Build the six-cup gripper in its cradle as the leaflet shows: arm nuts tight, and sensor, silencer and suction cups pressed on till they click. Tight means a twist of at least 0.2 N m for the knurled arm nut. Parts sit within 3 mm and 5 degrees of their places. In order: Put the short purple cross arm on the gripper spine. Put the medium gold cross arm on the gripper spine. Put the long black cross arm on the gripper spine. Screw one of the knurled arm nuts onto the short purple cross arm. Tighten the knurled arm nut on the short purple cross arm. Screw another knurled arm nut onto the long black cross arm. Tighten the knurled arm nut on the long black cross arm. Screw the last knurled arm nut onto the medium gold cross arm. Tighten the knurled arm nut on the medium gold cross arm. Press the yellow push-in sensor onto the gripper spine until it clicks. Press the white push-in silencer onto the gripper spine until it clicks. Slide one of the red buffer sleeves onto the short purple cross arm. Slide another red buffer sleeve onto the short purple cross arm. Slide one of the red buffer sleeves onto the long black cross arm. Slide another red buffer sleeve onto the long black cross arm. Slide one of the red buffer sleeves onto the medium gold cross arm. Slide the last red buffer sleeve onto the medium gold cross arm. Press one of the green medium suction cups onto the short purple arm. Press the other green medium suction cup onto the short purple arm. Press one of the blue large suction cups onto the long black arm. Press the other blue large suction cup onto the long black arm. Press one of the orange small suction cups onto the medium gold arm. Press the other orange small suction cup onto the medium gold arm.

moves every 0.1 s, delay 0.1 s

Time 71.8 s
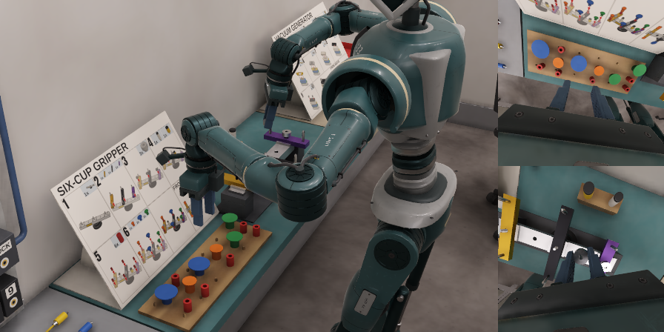C531 R511725676479598498486499599024e566669738 L474722563500600500544500590040e523669505

R497516470499474500500
R498517484500484500500
R499513493
R500507498
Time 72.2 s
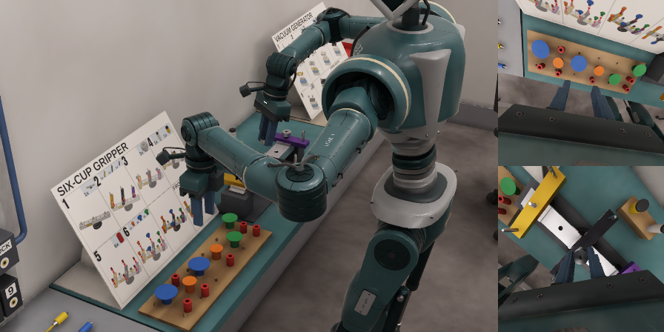C531 R509731662481598490451499587024e559672732 L474722563500600500544500590040e523669505

hold
R500500500
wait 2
R500501500
R501503500
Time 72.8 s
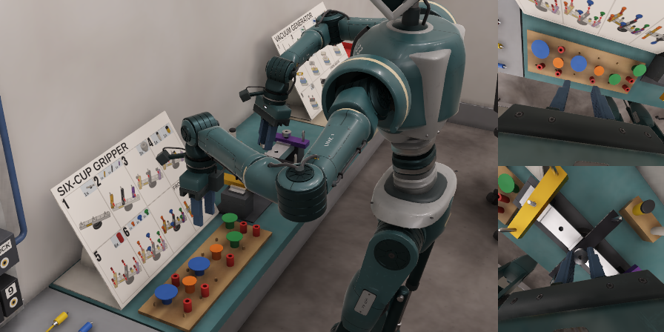C531 R509733662481598490450499587024e559673731 L474722563500600500544500590040e523669505

R501505500499500499500
R501506501
R500506501
R500506500
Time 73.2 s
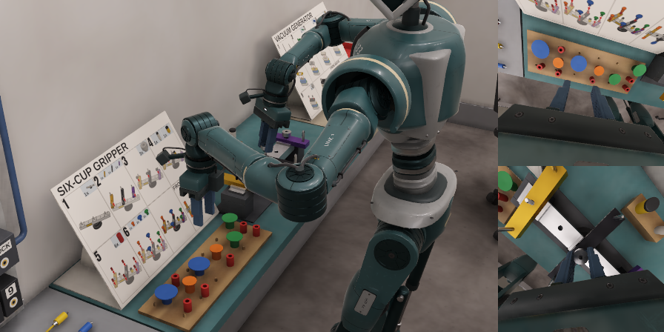C531 R509735662482598489450500587024e559674731 L474722563500600500544500590040e523669505

R500506500
R500506500
R500506500
R500506500
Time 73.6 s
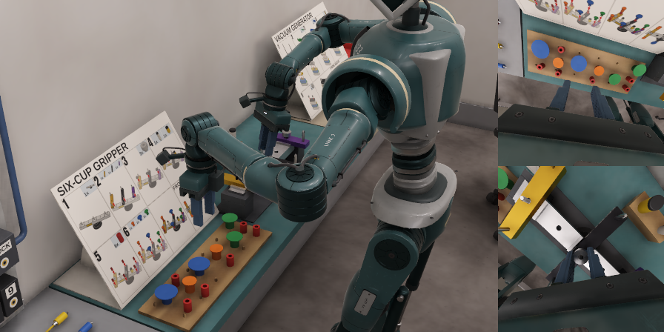C531 R509737662482598489450500587024e559675731 L474722563500600500544500590040e523669505

R500505500
R500505500
R500506500
R500500500
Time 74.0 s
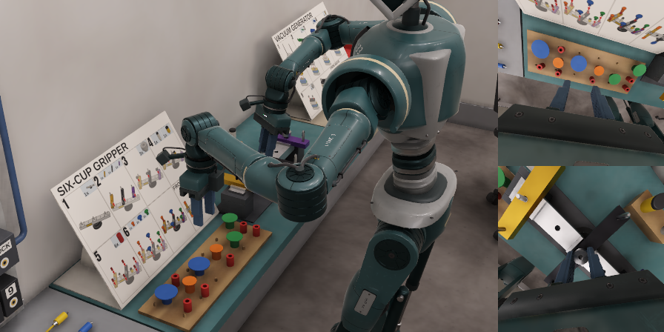C531 R509739662482598489450500587024e559676731 L474722563500600500544500590040e523669505

hold
hold
hold
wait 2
R500500500500500500515
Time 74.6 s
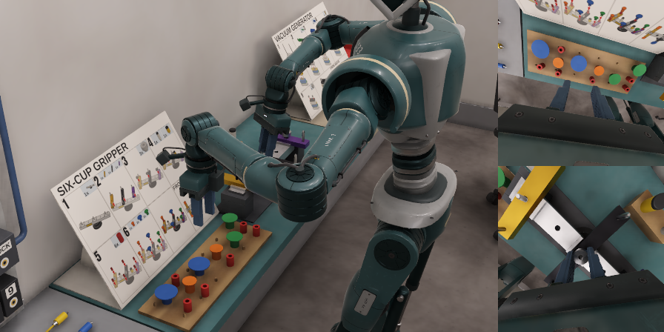C531 R509739662482598489450500587024e559676731 L474722563500600500544500590040e523669505

hold
hold
hold
hold
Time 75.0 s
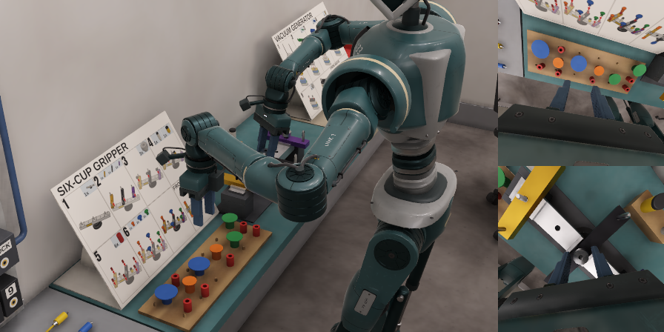C531 R509739662482598489450500587039e559676731 L474722563500600500544500590040e523669505

R500500500503499496500
R500500500506499491500
R500499500507499488500
R501499501507499488500
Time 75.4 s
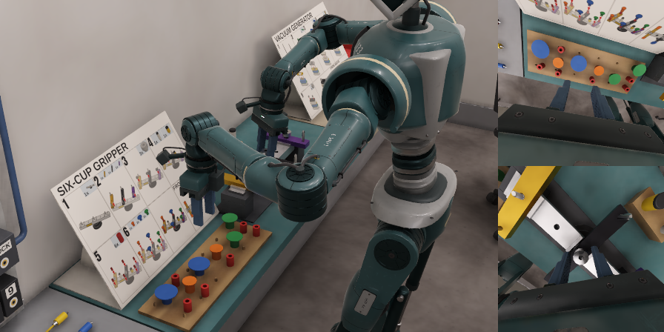C531 R509739662488599493449500586039e557675728 L474722563500600500544500590040e523669505

R502499501505499492500
hold
R500500500
R500500500500500500461
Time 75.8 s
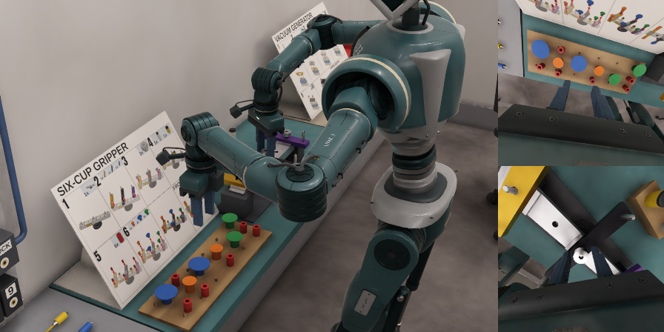C531 R510739662500600500448500586039e552674724 L474722563500600500544500590040e523669505

hold
hold
hold
hold
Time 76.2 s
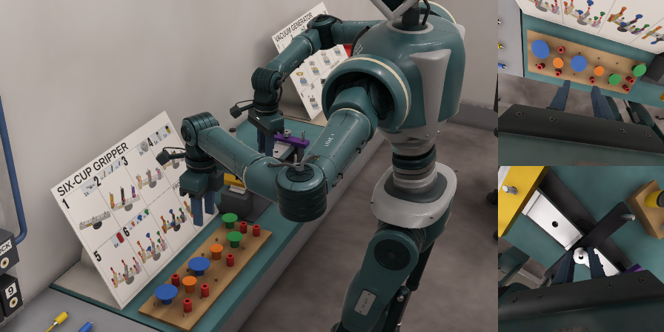C531 R510739662500600500448500586024e552674724 L474722563500600500544500590040e523669505

hold
R499500500500525500500
R499500500500549500500
R499501500500561501500
R500501500500561501500
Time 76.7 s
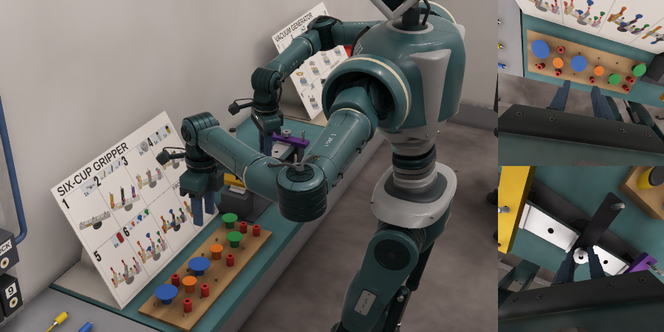C531 R510739662500600500479500598024e552675724 L474722563500600500544500590040e523669505

R500501500500561501500
R499501500501562501500
R499500500501562501500
R499500500501561501500
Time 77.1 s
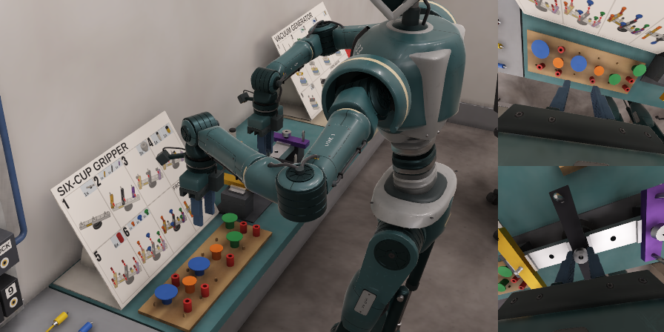C531 R510739662500600499553500585024e553679724 L474722563500600500544500590040e523669505

R500500500501561501500
R500500500501562501500
R500500500501562501500
R500500499501561501500e504515496
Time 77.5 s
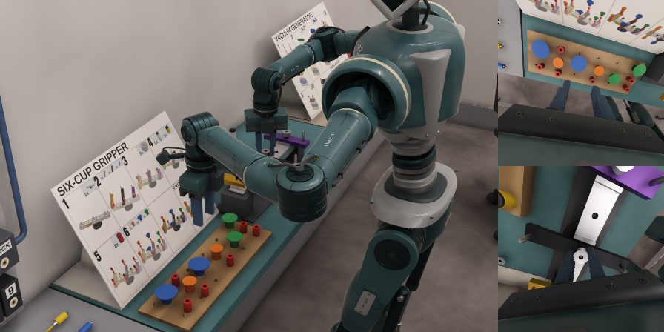C531 R510739662500600500600500501024e555683723 L474722563500600500544500590040e523669505

R500500499501561500500
R500500499500561501500
R500500499501562501500
R500500499501562501500
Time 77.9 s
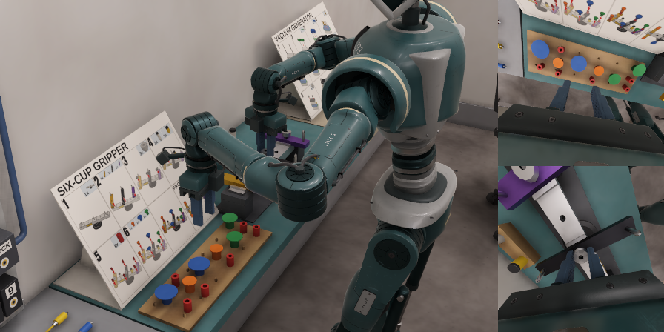C531 R510739662500600500565500424024e556689721 L474722563500600500544500590040e523669505

R500500499501561501500
R500500499501561501500
R500500499501561501500e501506497
R500500499501561501500e500502499
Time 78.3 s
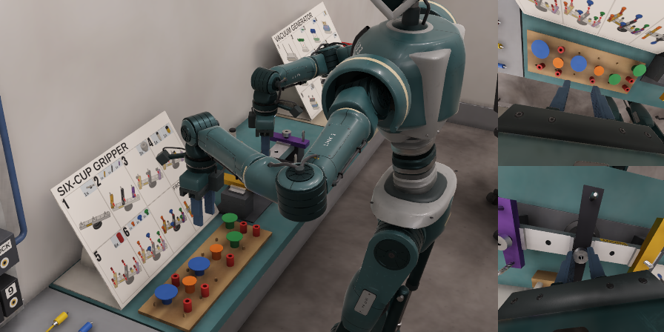C531 R510739662500600500493500400024e558695719 L474722563500600500544500590040e523669505

R500500499501561501500e499499500
R500500499501562500500e500501499
R500500499501562500500e499499499
R500500499501557501511
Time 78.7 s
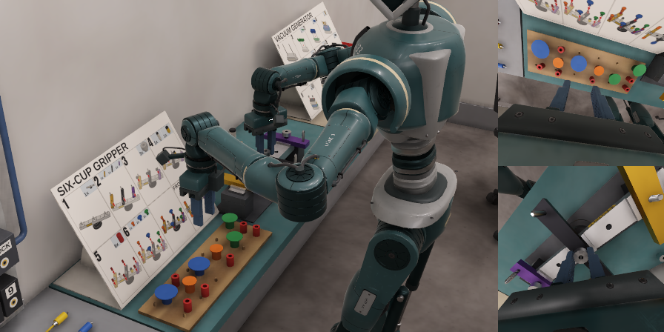C531 R510739662500600500412500452024e558696719 L474722563500600500544500590040e523669505

R500500499501536500500
R500501499500514500500
R499500500500503500500
R500500501500496500500
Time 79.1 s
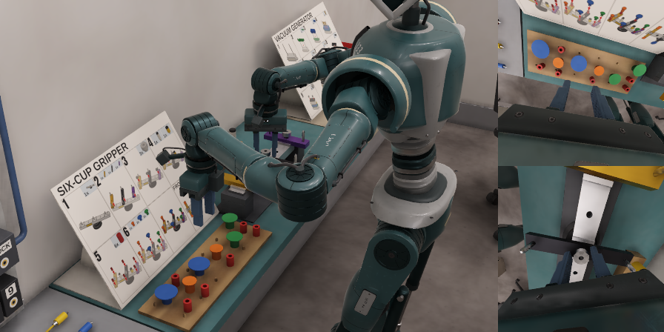C531 R510739662500600500400500505035e559697718 L474722563500600500544500590040e523669505

R500500500500476500500
R500500500500454500500
R500500500500443499500
R500500501500441499500
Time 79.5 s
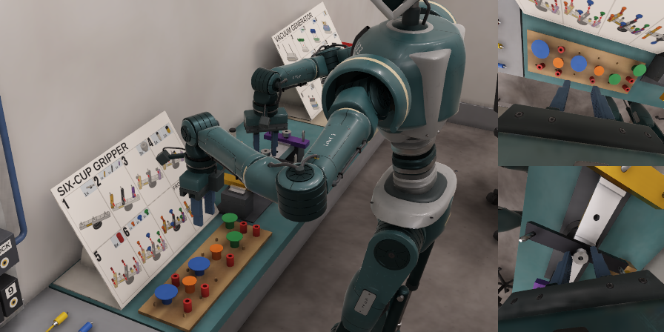C531 R510739662500600500404500472035e558695719 L474722563500600500544500590040e523669505

R500500501500441499500
R500500500499440500500
R500500500499440500500
R500500501500441500500
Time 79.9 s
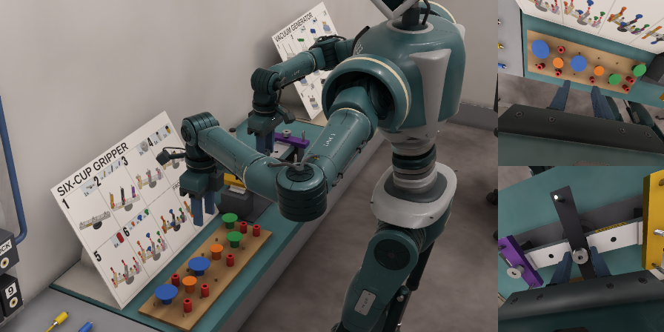C531 R510739662500600500458500409035e556688721 L474722563500600500544500590040e523669505

R500500500500441499500
R500500500500440499500
R500500500500440499500
R500500500499441500500
